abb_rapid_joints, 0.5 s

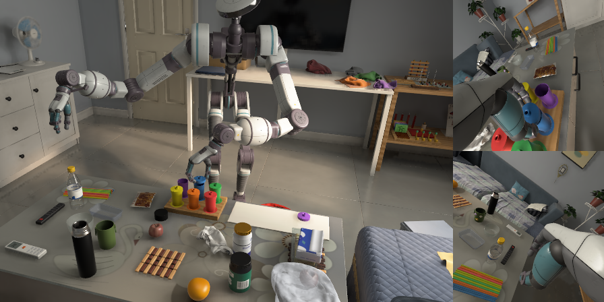R joints 19 51 47 89 60 -73 -16, 520 -852 354, 7 -1 -100, 96 -25 7, 27, tips 21 25 153, 22 90 154, 9 54 93. L joints 73 17 -69 95 43 -58 0, 629 -189 142, 1 0 -100, -40 92 -1, 52, tips 21 -19 153, 30 -92 155, 6 -91 154. Torso joints 347. Camera 2145 -167 967, -91 7 -41, 6 100 3
T_ROB_R: MoveAbsJ [19.3,50.9,47.4,88.5,59.6,-72.8,-16.2], vmax, fine, tool0;
T_ROB_R: g_MoveTo 26.6;
T_ROB_R: Set_thumb [21.3,25.4,153.3];
T_ROB_R: Set_index [22.0,90.4,154.5];
T_ROB_R: Set_middle [8.7,54.3,92.8];
T_ROB_L: MoveAbsJ [73.1,17.1,-68.6,94.7,43.1,-57.6,-0.3], vmax, fine, tool0;
T_ROB_L: g_MoveTo 51.8;
T_ROB_L: Set_thumb [20.7,-19.2,153.1];
T_ROB_L: Set_index [29.6,-91.8,154.6];
T_ROB_L: Set_middle [5.5,-91.1,154.2];
Set_torso [347.3];

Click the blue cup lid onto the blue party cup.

T_ROB_R: MoveAbsJ [19.3,51.0,47.2,88.4,59.6,-72.7,-16.2], vmax, fine, tool0;
T_ROB_R: Set_thumb [21.5,25.7,153.0];
T_ROB_R: Set_index [21.8,90.0,154.4];
T_ROB_R: Set_middle [8.6,53.6,92.4];
T_ROB_L: MoveAbsJ [71.9,16.5,-69.1,92.2,42.5,-55.4,-1.5], vmax, fine, tool0;
T_ROB_L: g_MoveTo 37.0;
T_ROB_L: Set_thumb [21.5,-28.2,152.1];
T_ROB_L: Set_index [29.2,-85.3,153.7];
T_ROB_L: Set_middle [5.8,-87.5,153.3];
